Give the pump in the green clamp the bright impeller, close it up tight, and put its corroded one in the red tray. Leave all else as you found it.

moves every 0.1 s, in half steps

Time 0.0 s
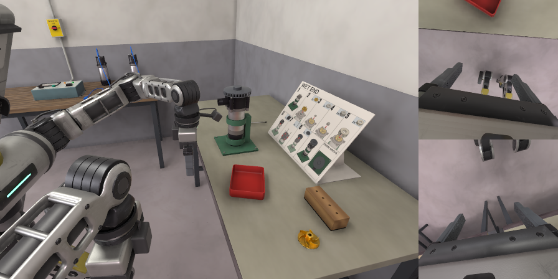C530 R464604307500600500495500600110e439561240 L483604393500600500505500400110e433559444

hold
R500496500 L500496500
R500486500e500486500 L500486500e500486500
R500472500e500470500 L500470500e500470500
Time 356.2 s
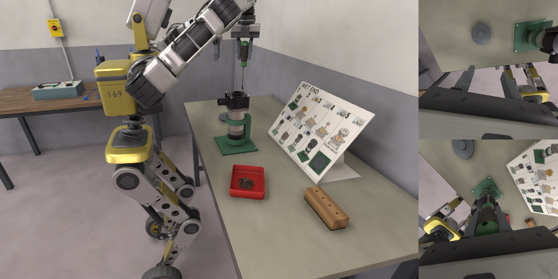C530 R535547497500600501595500469032e509504431 L508555548500600500486500401059e454530585

R501510502498614501500
R499510503498614501500
R498510501498614501500
R500510500500614500500
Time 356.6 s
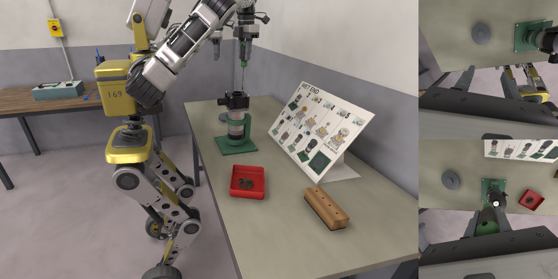C530 R535547497500600501539500408032e506500432 L508555548500600500486500401059e454530585

R500510500498612501500
R500510500498612501500e479486511
R498510501498614501500e482488509
R498510501498614501500e492494505
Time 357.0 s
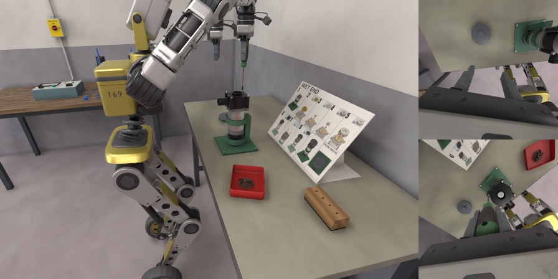C530 R535547497500600501456501410032e502497433 L508555548500600500486500401059e454530585

R498510501498614501500e501500502
R498508501498606501500e499500503
R498498501498566501500
R498486501500516500500
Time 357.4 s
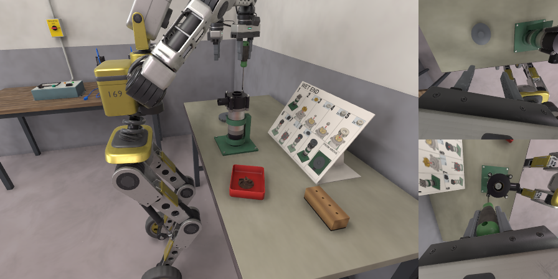C530 R535546497500600500413500451032e501497434 L508555548500600500486500401059e454530585

R500484500500456500500
R502490499500410500500
R501500502501390502500
R501500502501386502500
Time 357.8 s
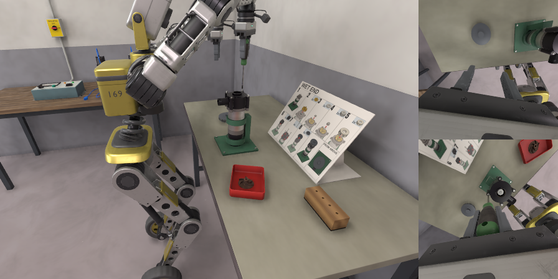C530 R535545498499600500462500407032e504499433 L508555548500600500486500401059e454530585

R500500500500386500500
R500500500500388500500e511510498
R501500502500388500500
R499498503500386500500e506508498
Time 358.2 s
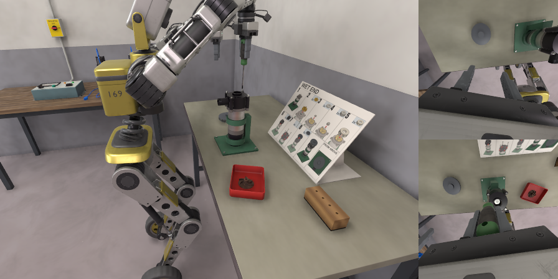C530 R535545498500600500545500411032e507502433 L508555548500600500486500401059e454530585

R500498500500386500500
R500500500500386500500
R500502500501386502500
R498500501501388502500
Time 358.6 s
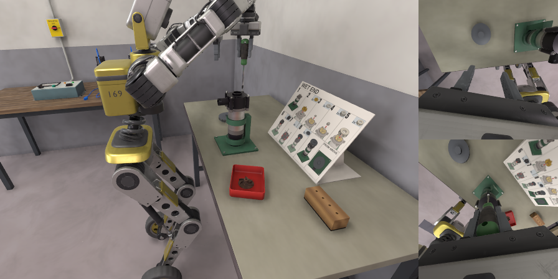C530 R535545498500600500597500477032e509504432 L508555548500600500486500401059e454530585

R498498501500388500500
R500498500500386500500e506510498
R500500500501386502500
R500500500501386502500
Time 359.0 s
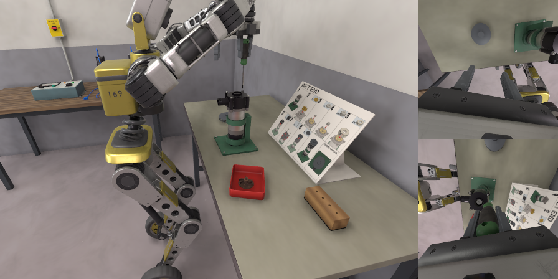C530 R535545498500600500581500558032e511507432 L508555548500600500486500401059e454530585

R499500498500386500500
R499500498500386500500
R498500501500386500500
R500500500500386500500
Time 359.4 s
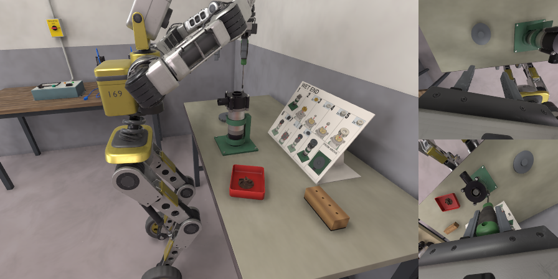C530 R535545498500600500519500598032e514510432 L508555548500600500486500401059e454530585

R500500500500386500500e503506501
R499498498500396500500
R499498498500436500500
R500500500500476500500
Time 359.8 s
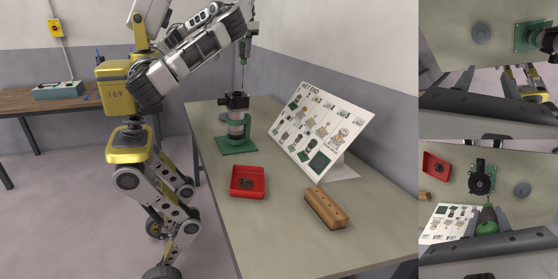C530 R535544497500600500450500586032e514512432 L508555548500600500486500401059e454530585

hold
hold
R500514500
R499524498500508500500
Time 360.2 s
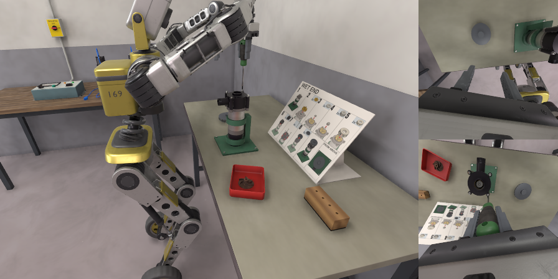C530 R535546498500600500449500586032e515512432 L508555548500600500486500401059e454530585

R499518498500548500500
R500510500500590500500
R501510502498610501500
R501510502499614503500
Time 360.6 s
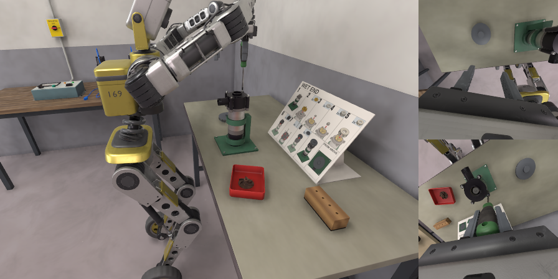C530 R535547498500600501513499599032e515511431 L508555548500600500486500401059e454530585

R501510502498616501500e489486502
R501510502498616501500
R500510500498614501500
R500510500498614501500
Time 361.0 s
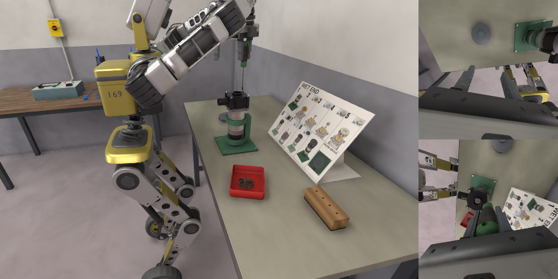C530 R535547498500600501584500554032e513508431 L508555548500600500486500401059e454530585

R500510500498614501500
R498510501498614501500
R498510501498616501500
R498510501498616501500e486484504
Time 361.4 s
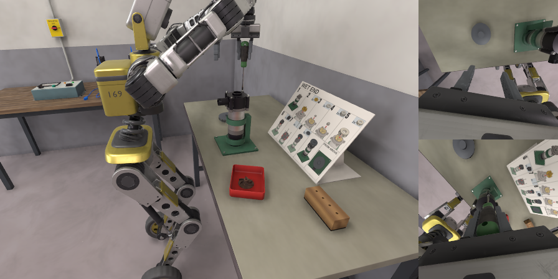C530 R535547497500600501596500471032e511506431 L508555548500600500486500401059e454530585

R500510500498614501500e484482505
R498510501498614501500
R498510501498616501500
R498510501498614501500
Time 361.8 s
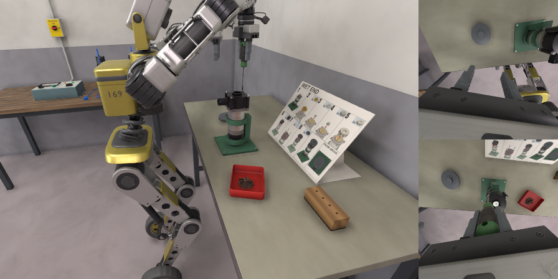C530 R535547497500600501550500413032e507502431 L508555548500600500486500401059e454530585

R500510500498614501500
R500510500498614501500
R498510501498616501500e479484509
R498510501498616501500e476482511
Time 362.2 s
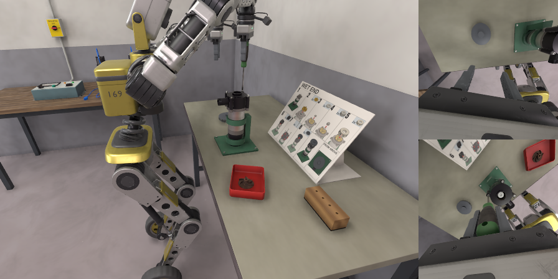C530 R535547497500600501457501410032e504499433 L508555548500600500486500401059e454530585

R498510501498614501500e484490508
R498508501498606501500e493496504
R498498501498568501500e498500504
R498486501498516501500
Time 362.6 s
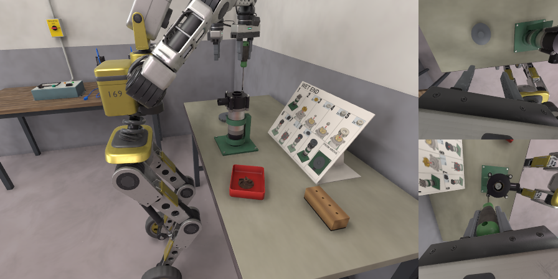C530 R535546497500600500413500451032e501497434 L508555548500600500486500401059e454530585

R500484500500456500500
R500492500500410500500
R502500499500390500500
R501500502501388502500
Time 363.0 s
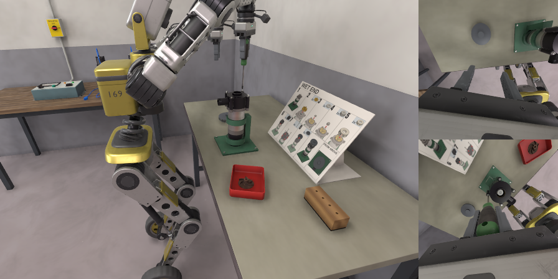C530 R535545497500600500462500407032e504499433 L508555548500600500486500401059e454530585

R501500502501388502500
R500500500500388500500e508506497
R500498500502386499500
R498498501502386499500
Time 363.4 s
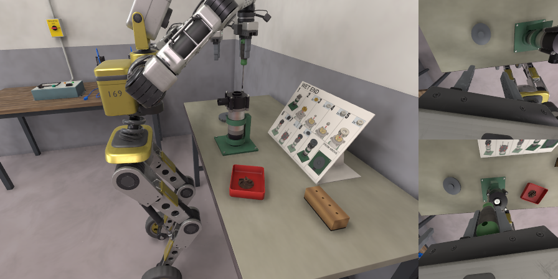C530 R535545498500600500545500411032e507501432 L508555548500600500486500401059e454530585

R500500500500386500500
R500500500500386500500e508512502
R500500500500386500500
R498500501500386500500
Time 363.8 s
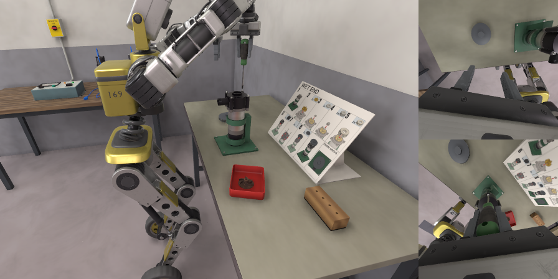C530 R535545498500600500594500466032e509504432 L508555548500600500486500401059e454531585

R500500500500388500500
R500498500500388500500
R500500500499386503500
R498500501501386502500
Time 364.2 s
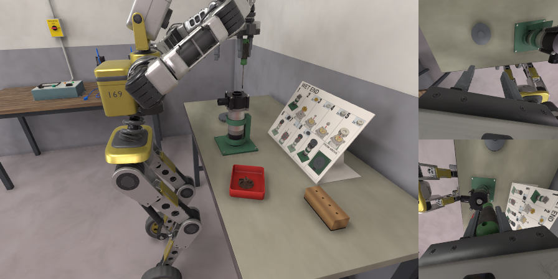C530 R535545498499600500581500558032e512508432 L508555548500600500486500401059e454530585

R498500501500386500500e506506498
R500498500500386500500
R500500500500386500500
R500500500500386500500
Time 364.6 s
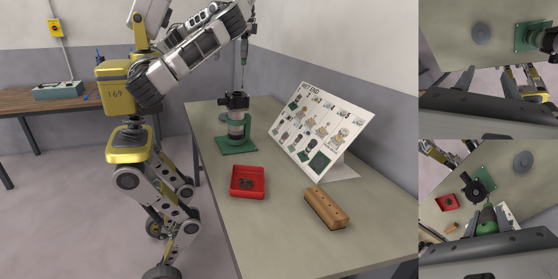C530 R535545498500600500508500600032e514510432 L508555548500600500486500401059e454530585

R499500498500386500500
R499500498500394500500
R500500500500434500500
R500500500
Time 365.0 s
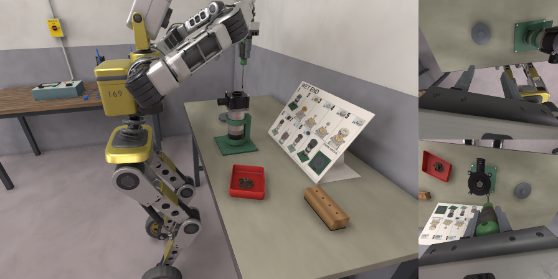C530 R535545498500600500449500586032e515513432 L508555548500600500486500401059e454530585

hold
R500498500500500500500
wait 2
R500514500
R500526500500508500500
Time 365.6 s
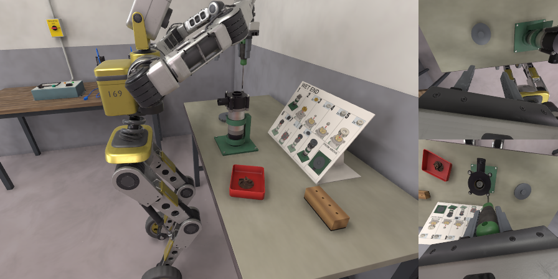C530 R535546498500600500449500586032e515513432 L508555548500600500486500401059e454530585

R502518499500548500500
R500510500500590500500e495490496
R501510502500610500500
R501510502498614501500
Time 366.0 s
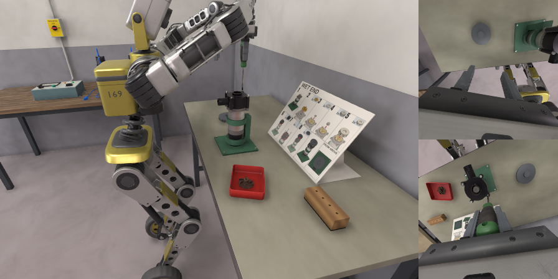C530 R535547497500600501503499600032e515512431 L508555548500600500486500401059e454530585

R501510502498614501500
R501510502497614499500
R500510500498616501500
R500510500498616501500e490484499
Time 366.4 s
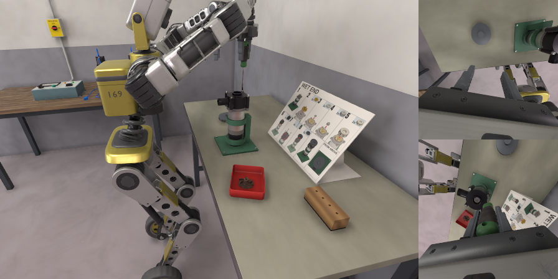C530 R535547498500600501578500563032e513509431 L508555548500600500486500401059e454530585

R500510500498614501500
R500510500497614499500
R500510500498614501500
R500510500498616501500
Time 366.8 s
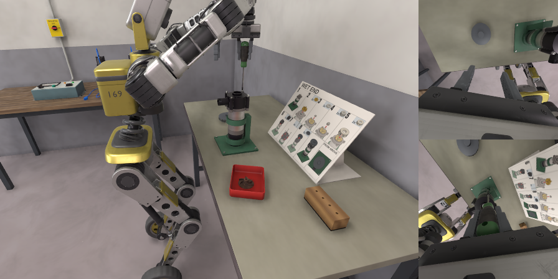C530 R535547498500600501598500482032e511506431 L508555548500600500486500401059e454530585

R500510500498616501500
R500510500498614501500
R500510500498614501500e484484505
R498510501498614501500e481482507
